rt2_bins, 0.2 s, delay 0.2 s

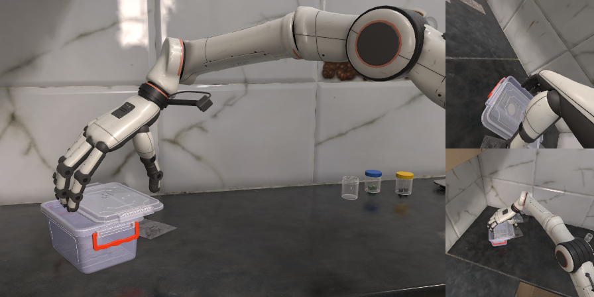R 562 609 117, 15 11 -98, -49 87 3, 136, tips 21 -22 171, 30 157 171, 6 159 172, -18 159 168, -40 156 140. Camera -310 578 395, 96 -20 -22, -21 -98 0

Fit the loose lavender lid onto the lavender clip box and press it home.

0 128 128 124 128 128 128 0 128 130 129 128 127 129 128 127 129 128 128 128 128 128 128
